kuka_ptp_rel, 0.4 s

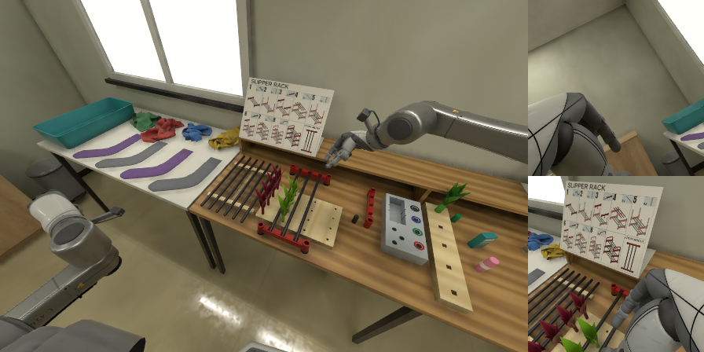R joints 77 58 -73 91 -88 46 -120, 656 -70 312, -21 55 -81, 98 5 -21, 15, tips 15 29 134, 17 73 135, 7 47 80, -11 44 71. L joints -29 50 2 130 -38 -89 97, 353 638 261, 34 64 -68, -15 -68 -72, 14, tips 15 -29 134, 17 -72 135, 7 -47 80, -11 -44 71. Torso joints 746. Base. Camera 135 20 709, 71 16 -69, 22 -98 0

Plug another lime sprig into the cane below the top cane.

R: PTP_REL {A1 -6.54, A2 -5.95, A3 -2.32, A4 -5.45, A5 -10.49, A6 -10.03, A7 0.98}
R: GRIP(14.5)
L: GRIP(14.1)
